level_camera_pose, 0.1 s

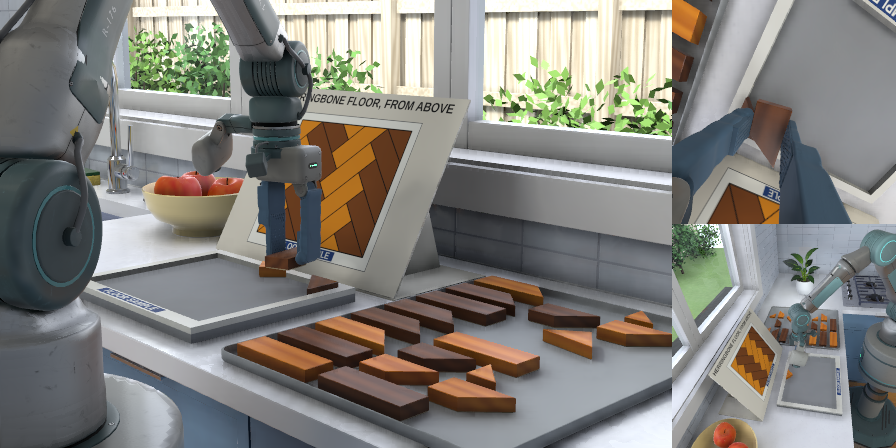R -80 313 1338, 0 100 -1, -81 1 58, 38. Base. Camera 379, 0 20 98, 100 1 0
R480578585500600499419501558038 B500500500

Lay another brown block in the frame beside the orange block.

R470578596500600500406500534035
